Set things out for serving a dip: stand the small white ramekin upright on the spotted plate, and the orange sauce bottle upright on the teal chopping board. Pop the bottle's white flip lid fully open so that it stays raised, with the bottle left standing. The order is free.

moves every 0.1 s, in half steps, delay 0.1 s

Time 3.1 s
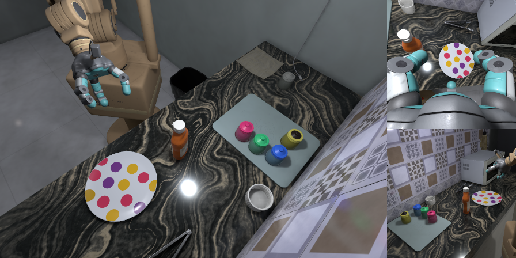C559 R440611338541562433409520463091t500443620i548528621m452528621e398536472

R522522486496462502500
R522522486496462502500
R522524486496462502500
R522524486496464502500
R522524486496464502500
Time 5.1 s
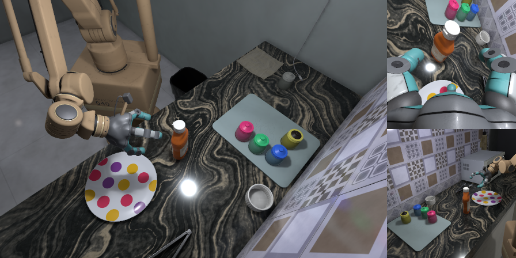C559 R465637323580557519520505402105t500437619i554531619m446531619e410542395

R522522486496464498500
R522524488496464498500
R522522488498468498500
R518516490498474498500
R512510494498482498500
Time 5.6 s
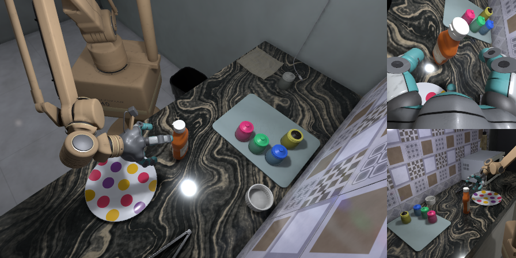C559 R471643320571557542550501414105t500437619i554531619m446531619e416553382

R508506496500488498500
R504504498500492498500
R502502498
hold
hold
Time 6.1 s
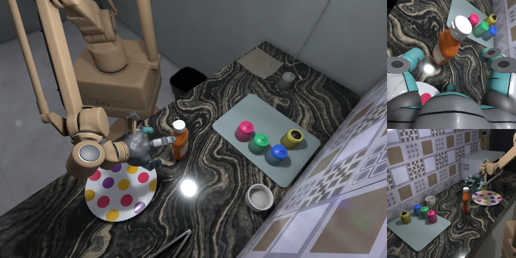C559 R473645319568556548558500418105t500437619i554531619m446531619e418557378

R506506504500498500500
R514516508500496500500
R524528514500494500500
R534538520500492500500
R542546522500490500500
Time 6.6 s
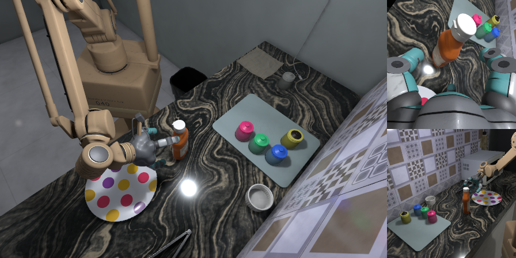C559 R477649321566556550561500420105t500437619i554531619m446531619e420559376

R544548524500490500500
R540544524500490500500
R534538524500492502500t500502500i498499500m502499500
R528532522t500506500i495497500m505497500
R524524522500498500500t500509500i492496500m508496500
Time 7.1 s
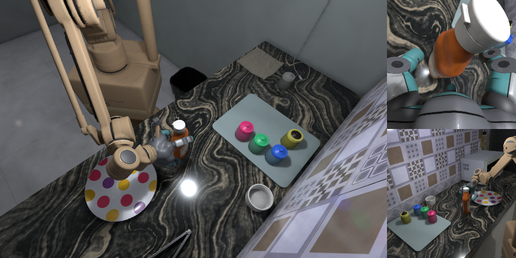C559 R487661328561556556567500426103t500438619i554531619m446531619e427566372

R518518518t500511500i490494500m510494500
R514512514t500512500i489494500m511494500
R508506510t500502500i497499500m503499500
Rt500506499i492496499m508496499
Rt500509498i488493497m512493497
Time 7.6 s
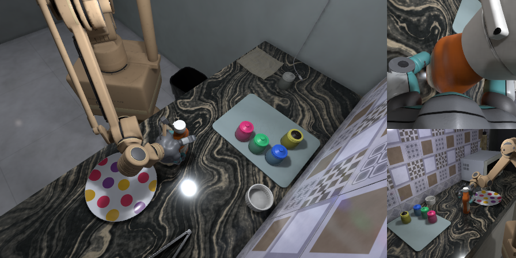C559 R491665332561556556567500426080t500449619i543525619m457525619e431568372

Rt500512498i486492497m514492497
Rt500512497i487493496m513492496
Rt500510498
Rt500514496i489494496m512493496
hold
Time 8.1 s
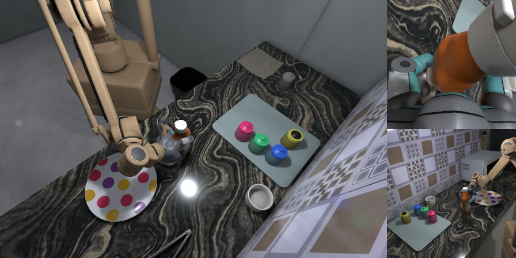C559 R491665331561556556567500426061t500455619i533519617m466520618e431568372

Rt500515496i491494497
Rt500514496i492495497
hold
R500490500
R502476502i493494497m509493496
R506454506i493494497m508494496
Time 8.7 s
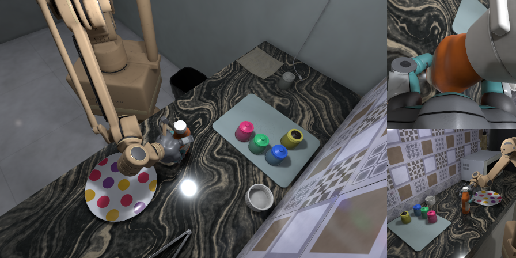C559 R491664331561556556567500426058t500455619i531518617m467519618e431567372

R512440510500504500500i493494497m508494497
R528436526500512500500i494494497m508493497
R546446542500520500500i494494497m508493497
R561466559500528500500i494493497m507493497
R569486567500534500500t500515496i494493497m507493496
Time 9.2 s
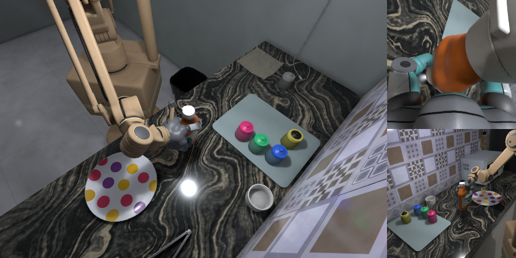C559 R499650338567557548559500419058t500455619i531518617m468519618e430556382

R571496571500536500500i494493497m507493496
R573498571500538500500i494493496m507493496
R573498567500538500500i495492497m506492497
R575496563502536500500i495492497m506492497
R579496557502536498500i495492497m506492497
